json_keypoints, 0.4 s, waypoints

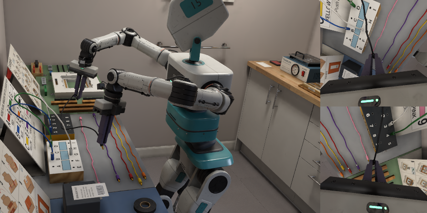R 531 -299 139, 18 -5 -98, 86 -48 18, 10. L 501 172 139, 20 8 -98, -83 -52 -21, 10. Base. Camera 768 1420 840, -34 -86 -39, -94 33 10
{"right": {"points": [509.4, -292.3, 257.2, 518.2, -291.7, 136.6, 543.6, -305.9, 142.0]}, "left": {"points": [476.6, 162.2, 256.4, 488.5, 164.3, 136.1, 513.0, 179.6, 142.5]}, "base": [0.0, 0.0, 0.000]}

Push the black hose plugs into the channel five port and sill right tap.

{"right": {"points": [579.6, -318.0, 233.8, 619.1, -281.8, 125.9, 633.7, -295.8, 128.5]}, "left": {"points": [516.6, 117.2, 234.0, 559.8, 85.6, 126.1, 573.2, 100.6, 129.0]}, "base": [-0.1, 0.0, 0.000]}
